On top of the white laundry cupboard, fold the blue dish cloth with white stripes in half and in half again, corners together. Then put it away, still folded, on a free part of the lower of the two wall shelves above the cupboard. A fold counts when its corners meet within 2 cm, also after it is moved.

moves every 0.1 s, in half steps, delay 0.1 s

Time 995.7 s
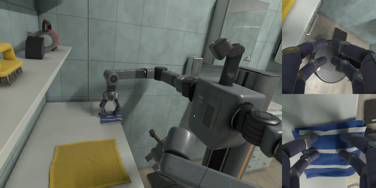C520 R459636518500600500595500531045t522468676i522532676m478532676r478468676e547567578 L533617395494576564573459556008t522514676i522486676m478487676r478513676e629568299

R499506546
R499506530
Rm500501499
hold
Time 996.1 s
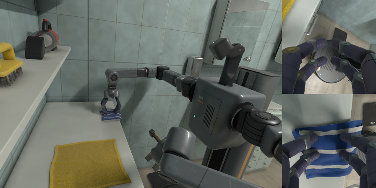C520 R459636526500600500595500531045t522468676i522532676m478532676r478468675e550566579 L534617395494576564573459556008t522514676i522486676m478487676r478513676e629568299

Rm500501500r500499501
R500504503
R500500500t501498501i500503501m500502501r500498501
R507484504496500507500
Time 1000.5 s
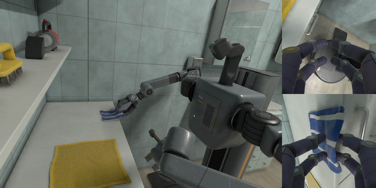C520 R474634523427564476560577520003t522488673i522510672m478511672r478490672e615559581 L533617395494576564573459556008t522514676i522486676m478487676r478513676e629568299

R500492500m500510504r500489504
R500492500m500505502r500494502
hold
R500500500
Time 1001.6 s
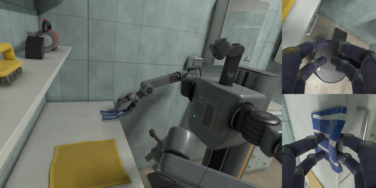C520 R474632524427564475560577520012t522484676i522516676m478516676r478484676e615559580 L533617395494576564573459556008t522514676i522486676m478487676r478513676e629568299

R503502500t500504500i500495500m500495500r500505500
Rt500505500i500494500m500495500r500505500
R503502500t500504500i500494500m500494500r500505500
Rt500505500i500494500m500494500r500506500
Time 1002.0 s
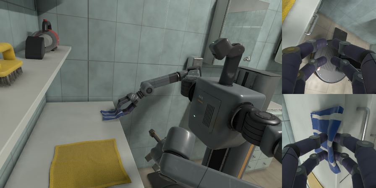C520 R474633524427564475560577520003t522489676i522511676m478511676r478489676e615559580 L533617395494576564573459556008t522514676i522486676m478487676r478513676e629568299

Rt500506499i500493499m500494499r500506499
R500500500t500504499i500495499m500492499r500508499
Ri500494498m500495498r500505498
Rt500513494i500481491m500482491r500519491
Rt500522488i500468482m500469482r500532482
Rt500528484i500460475m500461475r500540475
Rm500461476
R498496499r500539476
R491474495
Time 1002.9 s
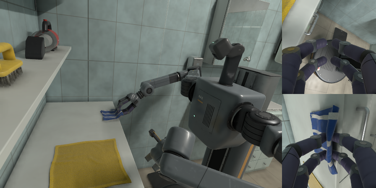C520 R474633524427564475560577520000t522490677i522510677m478509677r478490677e615559580 L533617395494576564573459556008t522514676i522486676m478487676r478513676e629568299

R481450489501502498500e491508505
R472430477e477512509
R467416465e461512512
R466412456e453510516
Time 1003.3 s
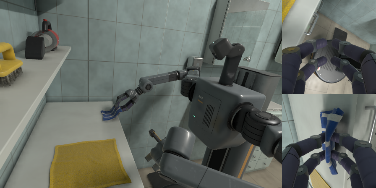C520 R471623521427564476561577520000t522490677i522510677m478509677r478490677e613560581 L533617395494577564573459556008t522514676i522486676m478487676r478513676e629568299

R467412452e445508517
R471412447500500503500e439506514
R475414443499500504500e431508511
R481416438499500504500
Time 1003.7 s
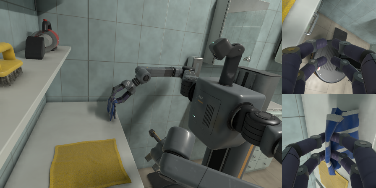C520 R464604511427564476561577520000t522490677i522510677m478509677r478490677e600562585 L533617395494577564573459556008t522514676i522486676m478487676r478513676e629568299

R488418433498500506500
R492420428498500506500
R493422427498500506500
R495422428498500506500
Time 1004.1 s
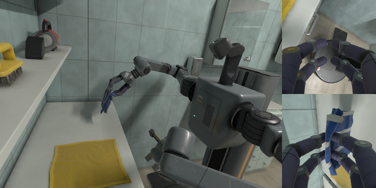C520 R461585496425561475558579519000t522490677i522510677m478509677r478490677e584562586 L533617395494577564573459556008t522514676i522486676m478487676r478513676e629568299

R495422428499500507500
R495422428499500507500
R495422428498500506500
R495422428498500506500
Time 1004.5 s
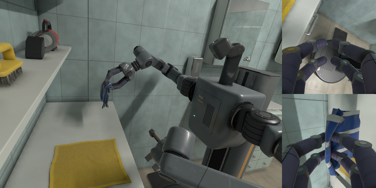C520 R459568480422557475555582518000t522490677i522510677m478509677r478490677e563562583 L533617395494577564573459556008t522514676i522486676m478487676r478513676e629568299

R493422427498500509500
R496422427
R495422428498500506500
R495422428496500507500e414472434
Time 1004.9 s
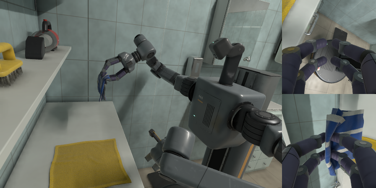C520 R458553466420554474551584517000t522490677i522509677m478509677r478490677e539560573 L533617395494577564573459556008t522514676i522486676m478487676r478513676e629568299

R495422428498500509500e424466432
R495422428499500507500e431460427
R496424427498500506500
R496422427496500507500
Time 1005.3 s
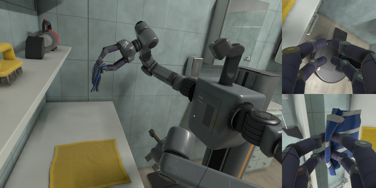C520 R457533448418550473547587516000t522490677i522509677m478509677r478490677e521552557 L533617395494577564573459556008t522514676i522486676m478487676r478513676e629568299

R495422428498500509500
R495422431498500509500
R496422429498500509500
R496422429
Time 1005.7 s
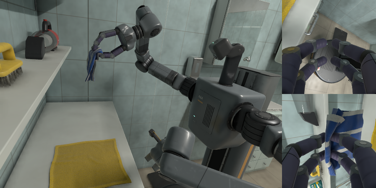C520 R456518434416546473544589515000t522490677i522509677m478509677r478490677e510542539 L533617395494577564573459556008t522514676i522486676m478487676r478513676e629568299

R495422428498500506500
R495422428496500507500
R495428434498500509500
R499456460
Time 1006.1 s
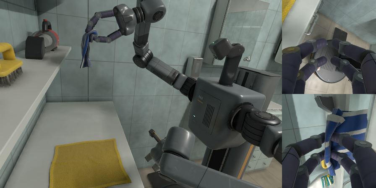C520 R454500418414543472541590513000t522490677i522509677m478509677r478490677e507531521 L533617395494577564573459556008t522514676i522486676m478487676r478513676e629568299

R502486488
R499498504497498503500
hold
hold
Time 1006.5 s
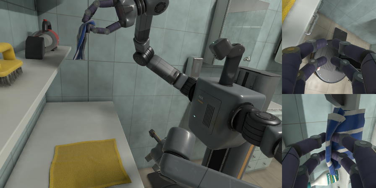C520 R454492410413540472538592513000t522490677i522509677m478509677r478490677e507528515 L533617395494576564573459556008t522514676i522486676m478487676r478513676e629568299

hold
hold
hold
hold
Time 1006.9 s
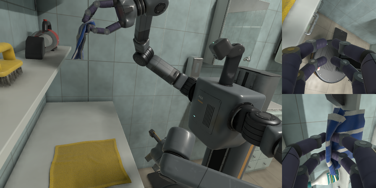C520 R454492410413539471537592513000t522490677i522509677m478509677r478490677e507528516 L533617395494576564573459556008t522514676i522486676m478487676r478513676e629568299

hold
hold
R495500496
R468502489
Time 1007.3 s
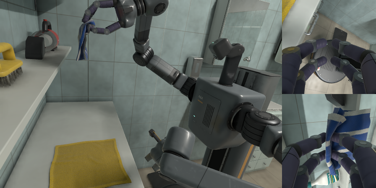C520 R454492410413539471537592513000t522490677i522509677m478509677r478490677e507528516 L533617395494576564573459556008t522514676i522486676m478487676r478513676e629568299

R437504479
R422508475
R421506473
R425504474
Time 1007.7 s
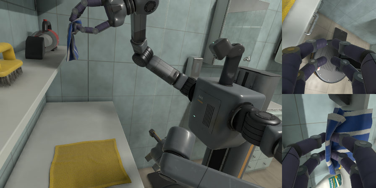C520 R445493407413540471538592513000t522490677i522509677m478509677r478490677e506529511 L533617395494577564573459556008t522514676i522486676m478487676r478513676e629568299

R427504476
R425504474
R424504473
R424506473
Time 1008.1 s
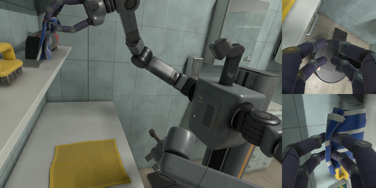C520 R428494401413540472538592513000t522490677i522509677m478509677r478490677e505529503 L533617395494577564573459556008t522514676i522486676m478487676r478513676e629568299

R425506474
R427504476497500503500
R425502474
R425502474
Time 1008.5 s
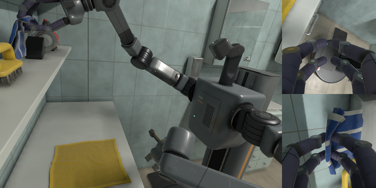C520 R409496395413540471538592512000t522490677i522509677m478509677r478490677e505529493 L533617395494577564573459556008t522514676i522486676m478487676r478513676e629568299

R429502475
R457500486
R488498495
hold
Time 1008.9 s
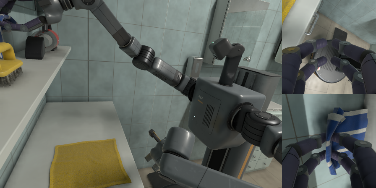C520 R394497390413540471538592512000t522490677i522509677m478509677r478490677e508527480 L533617395494576564572459556008t522514676i522486676m478487676r478513676e629568299

R502498504
hold
hold
R498500499
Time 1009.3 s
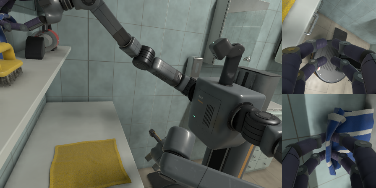C520 R395496390413539471537592512000t522490677i522509677m478509677r478490677e507527480 L533617395494577564573459556008t522514676i522486676m478487676r478513676e629568299

R500500500
hold
hold
hold
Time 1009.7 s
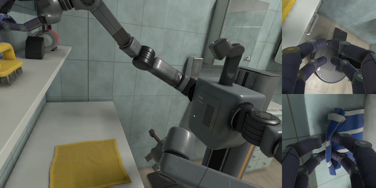C520 R394496390413539471537592512000t522490677i522509677m478509677r478490677e507527480 L533617395494576564573459556008t522514676i522486676m478487676r478513676e629568299

hold
hold
hold
hold
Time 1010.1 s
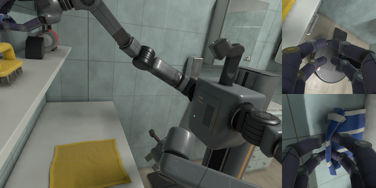C520 R394497390413539471537592512000t522490677i522509677m478509677r478490677e507527480 L533617395494576564573459556008t522514676i522486676m478487676r478513676e629568299

hold
hold
hold
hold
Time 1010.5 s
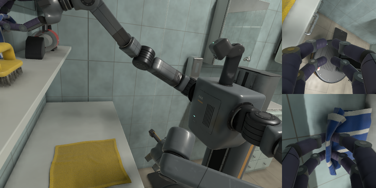C520 R394497390413539471537592512000t522490677i522509677m478509677r478490677e507527480 L533617395494576564573459556008t522514676i522486676m478487676r478513676e629568299

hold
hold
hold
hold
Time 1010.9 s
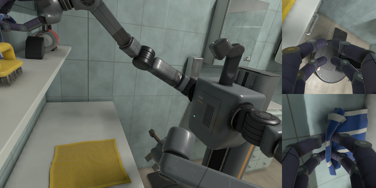C520 R394497390413539471537592512000t522490677i522509677m478509677r478490677e507527480 L533617395494576564573459556008t522514676i522486676m478487676r478513676e629568299

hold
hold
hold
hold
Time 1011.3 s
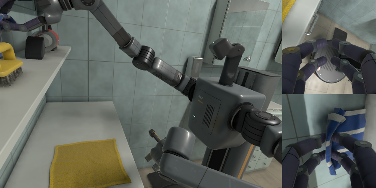C520 R394497390413539471537592512000t522490677i522509677m478509677r478490677e507527480 L533617395494576564573459556008t522514676i522486676m478487676r478513676e629568299

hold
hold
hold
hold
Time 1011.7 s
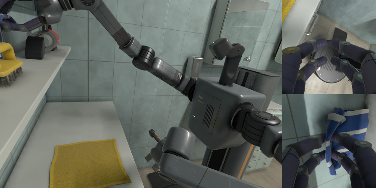C520 R394497390413539471537592512000t522490677i522509677m478509677r478490677e507527480 L533617395494576564573459556008t522514676i522486676m478487676r478513676e629568299

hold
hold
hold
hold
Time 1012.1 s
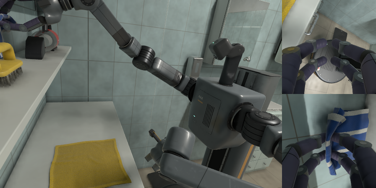C520 R394497390413539471537592512000t522490677i522509677m478509677r478490677e507527480 L533617395494576564573459556008t522514676i522486676m478487676r478513676e629568299

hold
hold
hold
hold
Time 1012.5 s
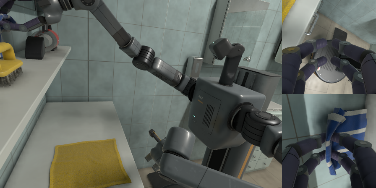C520 R394497390413539471537592512000t522490677i522509677m478509677r478490677e507527480 L533617395494576564573459556008t522514676i522486676m478487676r478513676e629568299

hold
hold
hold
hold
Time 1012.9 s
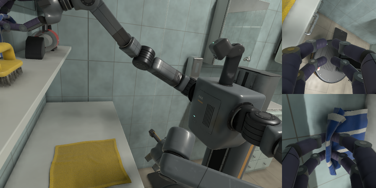C520 R394497390413539471537592512000t522490677i522509677m478509677r478490677e507527480 L533617395494576564573459556008t522514676i522486676m478487676r478513676e629568299

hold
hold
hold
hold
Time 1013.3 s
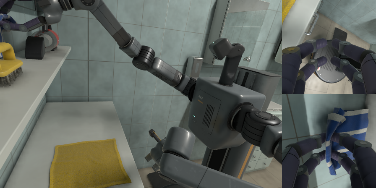C520 R394497390413539471537592512000t522490677i522509677m478509677r478490677e507527480 L533617395494576564573459556008t522514676i522486676m478487676r478513676e629568299

R507518504501500498500
R516536508501500496500
R525542513503500490500
R534538515504500485500
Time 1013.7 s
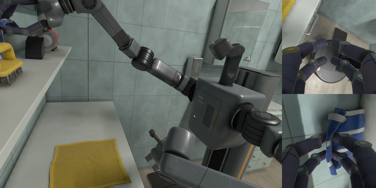C520 R396499390413540471538592513000t522490677i522509677m478509677r478490677e506530484 L533617395494576564573459556008t522514676i522486676m478487676r478513676e629568299

R539536512506500484500
R541534510507500482500
R539534512507500479500
R538534513507500479500
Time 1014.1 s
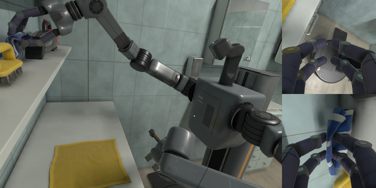C520 R405509393418551473548586516000t522490677i522509677m478509677r478490677e504532489 L533617395494576564573459556008t522514676i522486676m478487676r478513676e629568299

R538534513507500482500
R538534513507500482500
R535532511506500484500
R534528510503500487500
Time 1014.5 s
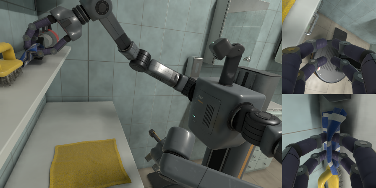C520 R413517397426563476560578520000t522490677i522510677m478509677r478490677e503533492 L533617395494576564573459556008t522514676i522486676m478487676r478513676e629568299

R532524511503500490500
R528520510502500491500
R518510507502500494500
R506502502
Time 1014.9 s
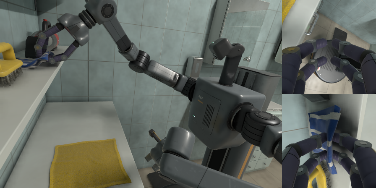C520 R420523399431569477565573521000t522490677i522510677m478509677r478490677e502535495 L533617395494576564573459556008t522514676i522486676m478487676r478513676e629568299

hold
hold
R500500500
hold
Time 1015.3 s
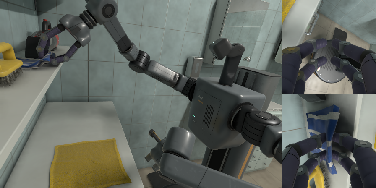C520 R421524399432570478566572522000t522490677i522510677m478509677r478490677e502535495 L533617395494576564573459556008t522514676i522486676m478487676r478513676e629568299

R502500501
R502498501
R502498501
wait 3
R500498500t500524487i500465479m500466479r500534479
R500496500t500506494i500487491m500487491r500513491
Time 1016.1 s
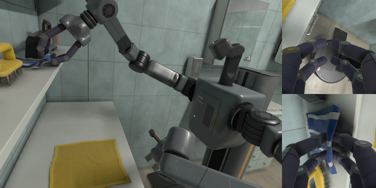C520 R421523399432570478566572522000t522490677i522510677m478509677r478490677e502535495 L533617395494576564573459556008t522514676i522486676m478487676r478513676e629568299

R502492501t500485499i500513498m500513498r500487498
R504490501t500478499i500523499m500523499r500478499
R518490507t500477501i500527501m500526501r500475501
R532490511t500489501i500515501m500515501r500485501
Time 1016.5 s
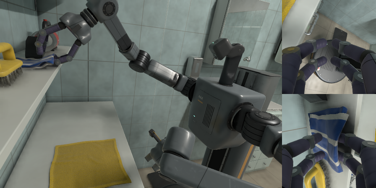C520 R422522399432570478566572522031t522473675i522524675m478524675r478476675e502534495 L533617395494576564573459556008t522514676i522486676m478487676r478513676e629568299

R539486512t500498500i500504500m500504500r500495500
R541484510
R548478501498500499500m500499500r500501500
R556470492498502499500
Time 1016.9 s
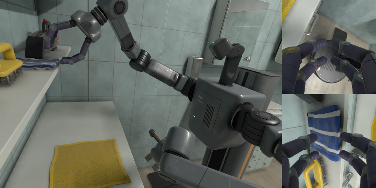C520 R431519402431569478566572522046t522467676i522533676m478533676r478467676e503534499 L533617395494576564573459556008t522514676i522486676m478487676r478513676e629568299

R561460483501504498500
R563452474501506498500
R556448463500508500500
R545446452500510500500
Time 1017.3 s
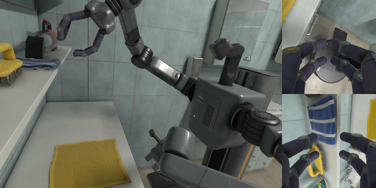C520 R443511398431570479567572520046t522468676i522533676m478532676r478468676e505528496 L533617395494576564573459556008t522514676i522486676m478487676r478513676e629568299

R533446444500512500500
R525448438500512500500
R521448437502512501500
R520448438502510501500
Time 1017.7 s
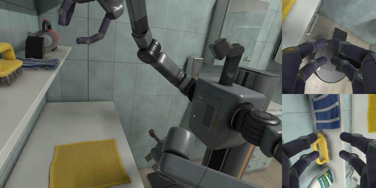C520 R451498385430570486569571513046t522468676i522532676m478532676r478468676e514517479 L533617395494577564573459556008t522514676i522486676m478487676r478513676e629568299

R517458452499508502500
R511468465497506503500
R507472472497506503500
R507474472499506502500
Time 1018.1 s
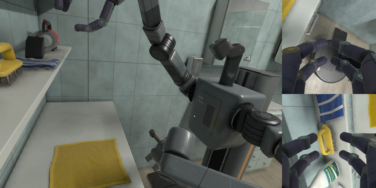C520 R454489375429570490570571509046t522468676i522532676m478532676r478468676e528509462 L533617395494576564573459556008t522514676i522486676m478487676r478513676e629568299

R508482478502504501500
hold
hold
hold
